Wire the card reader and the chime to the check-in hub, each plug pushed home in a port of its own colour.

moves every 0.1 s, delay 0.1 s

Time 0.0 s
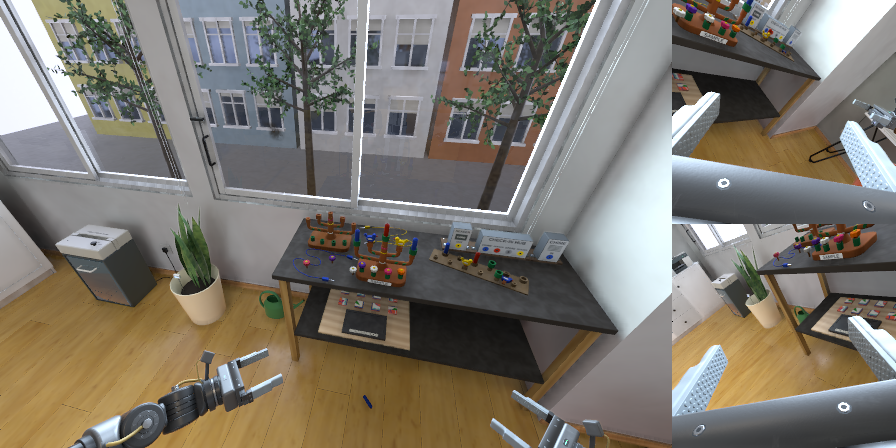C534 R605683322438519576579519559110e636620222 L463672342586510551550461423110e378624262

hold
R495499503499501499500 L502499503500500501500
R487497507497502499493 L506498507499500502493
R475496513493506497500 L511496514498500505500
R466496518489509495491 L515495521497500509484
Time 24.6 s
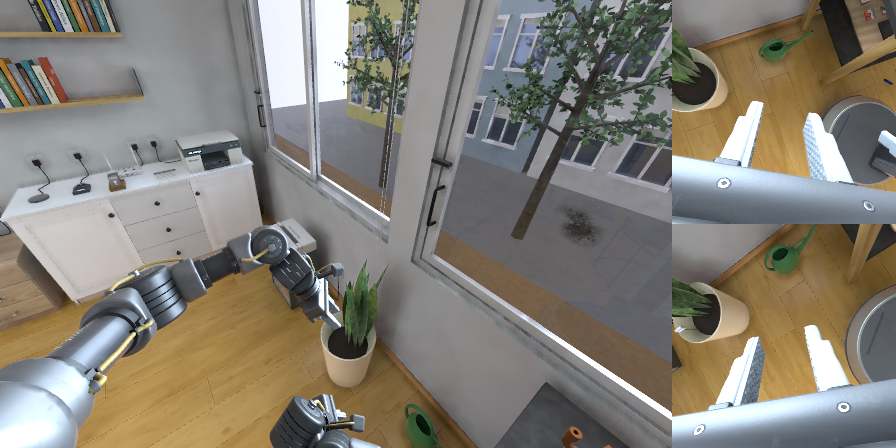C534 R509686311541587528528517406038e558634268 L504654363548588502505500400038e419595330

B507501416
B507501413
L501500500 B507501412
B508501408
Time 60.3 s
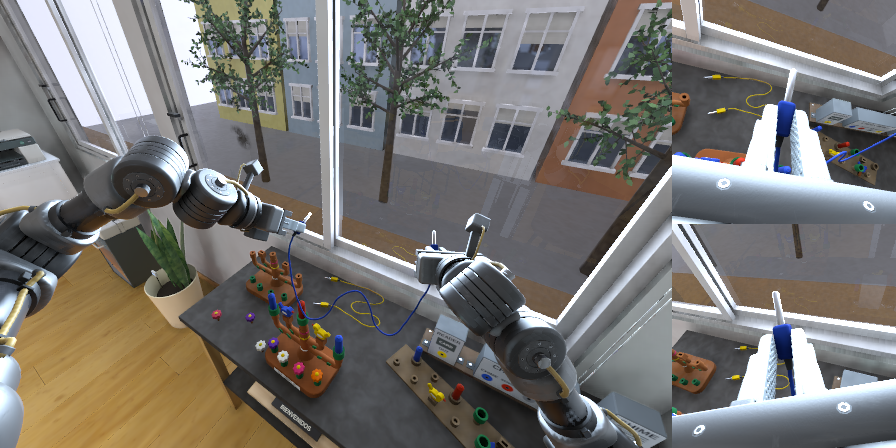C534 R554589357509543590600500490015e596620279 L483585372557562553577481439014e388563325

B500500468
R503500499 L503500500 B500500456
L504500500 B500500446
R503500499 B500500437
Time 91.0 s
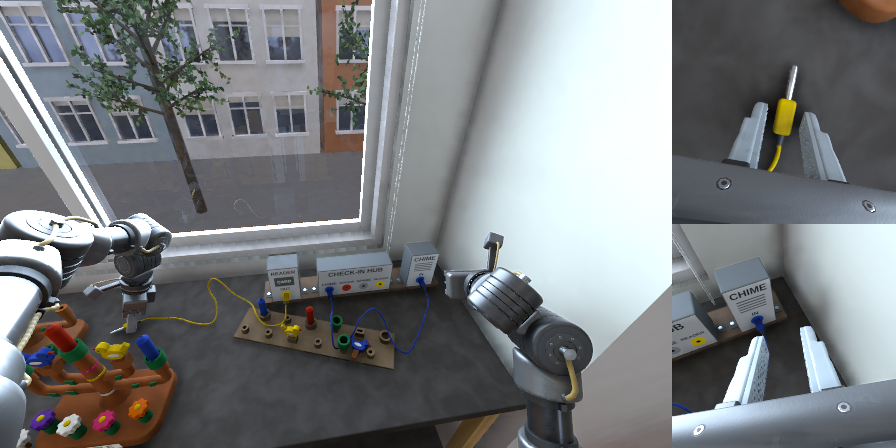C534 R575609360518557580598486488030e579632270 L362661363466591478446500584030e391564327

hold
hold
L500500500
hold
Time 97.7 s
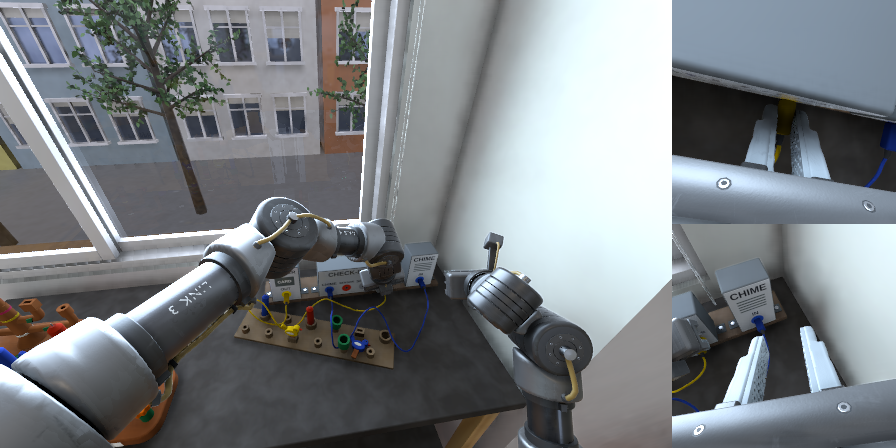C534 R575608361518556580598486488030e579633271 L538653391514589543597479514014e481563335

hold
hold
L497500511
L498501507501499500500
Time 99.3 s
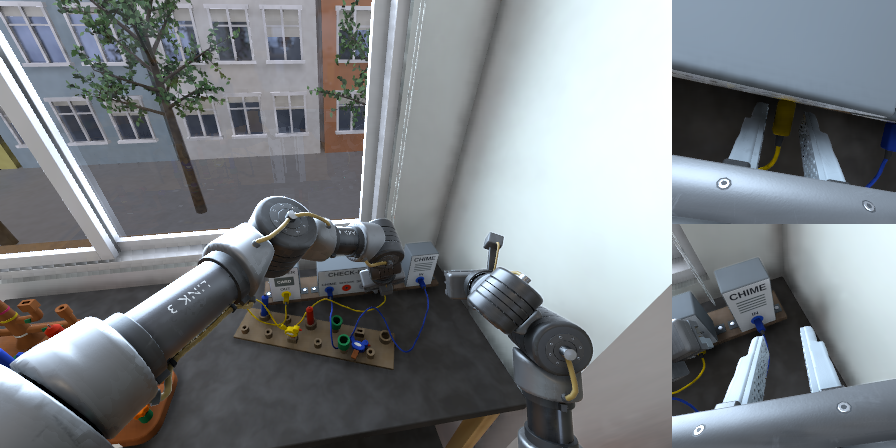C534 R575609360518557580598486488030e579632270 L538653389514589543597479513030e480562334

hold
hold
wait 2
L499492497
L497482493
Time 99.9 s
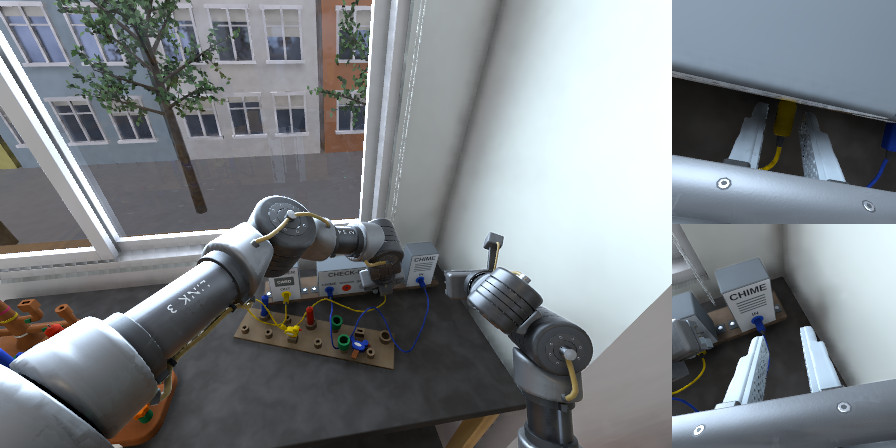C534 R575609360518557580598486488030e579632270 L537653389514589543597479513030e480562334

L495468488503500501500
L492459484505500501500
L487453483508500501500
L481453483510500501500
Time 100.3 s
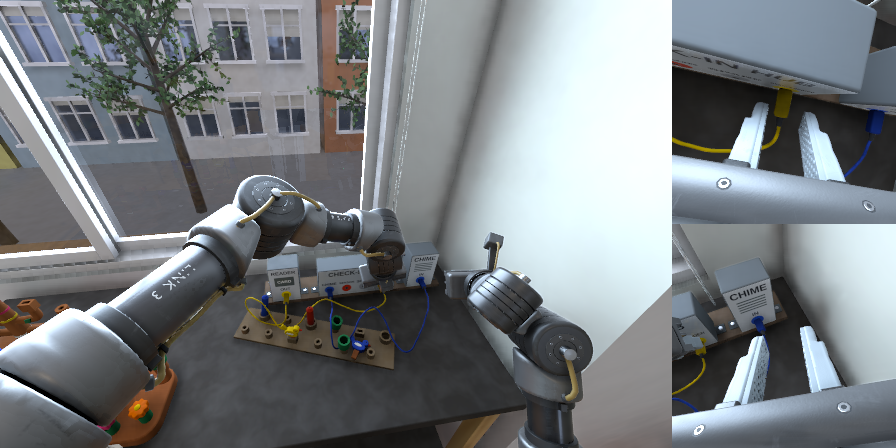C534 R575609360518557580598486488030e579632270 L536642385513588546597479512030e475552336

L475457484511500502500
L472462485511500502500
L475471488509499501500
L481481492506499501500
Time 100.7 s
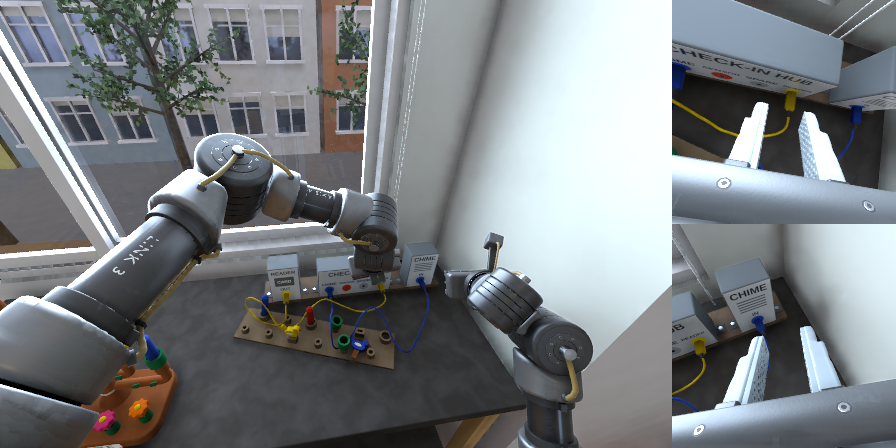C534 R575609360518557580598486488030e579632270 L527624378512580559597479509030e465538338

L490491496
L496497499
hold
hold
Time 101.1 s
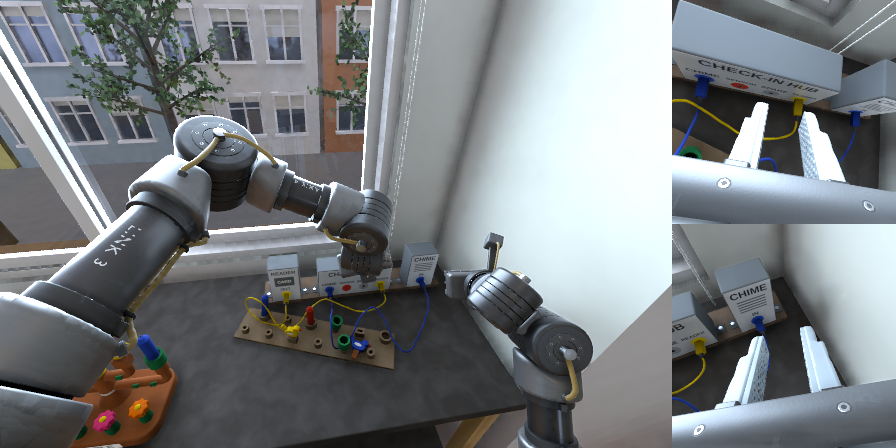C534 R575609360518557580598486488030e579632270 L522619376511577563597479509030e462534338

hold
hold
hold
hold
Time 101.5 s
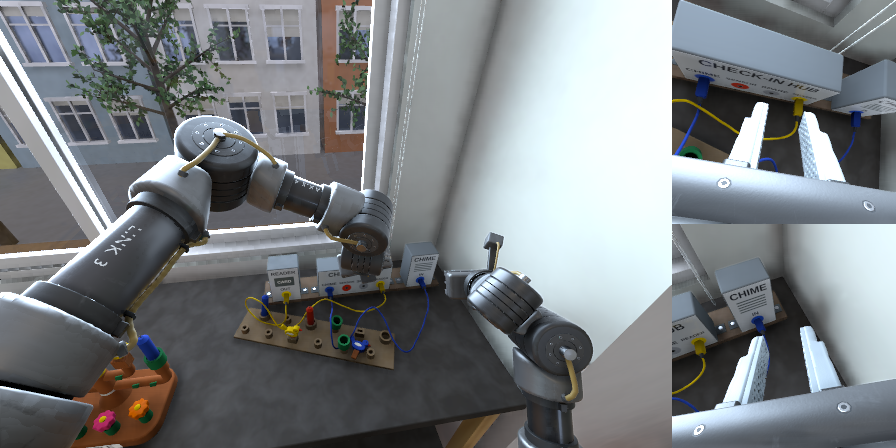C534 R575609360518557580598486488030e579632270 L522619376511577563597479509030e462534338

hold
hold
hold
hold
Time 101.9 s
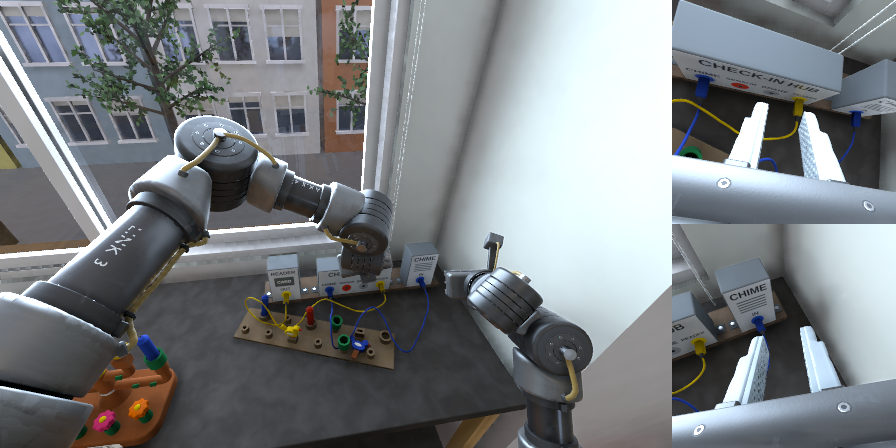C534 R575609360518557580598486488030e579632270 L522619376511577563597479509030e462534338

done
